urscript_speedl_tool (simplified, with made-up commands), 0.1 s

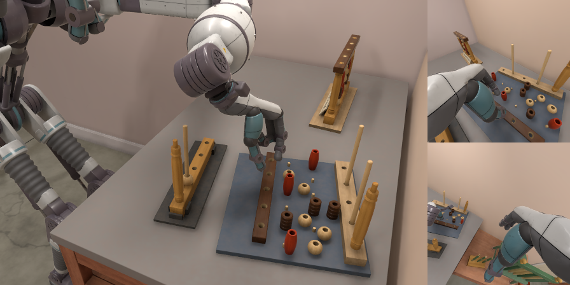R -195 115 422, 0 100 0, 89 0 -46, 119, tips 21 -14 152, 30 130 154, 6 130 155. L 121 496 655, 20 93 -30, -74 -5 -67, 20, tips 21 -30 153, 23 -86 155, 9 -54 93. Base. Camera 627, 0 57 82, 100 0 0

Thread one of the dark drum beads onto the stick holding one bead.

right: speedl(in_tool([0.000, 0.000, 0.000, 0.00, 0.00, 0.00]), a=5)
right: rq_move(0)
right: set_thumb([0.000, 0.000, 0.000])
right: set_index([0.000, 0.000, 0.000])
right: set_middle([0.000, 0.000, 0.000])
left: speedl(in_tool([0.112, -0.016, 0.049, 0.29, 0.05, -0.62]), a=5)
left: rq_move(213)
left: set_thumb([0.000, 0.000, 0.000])
left: set_index([0.000, 0.000, 0.000])
left: set_middle([0.000, 0.000, 0.000])
set_base([0.000, 0.000, 0.00])
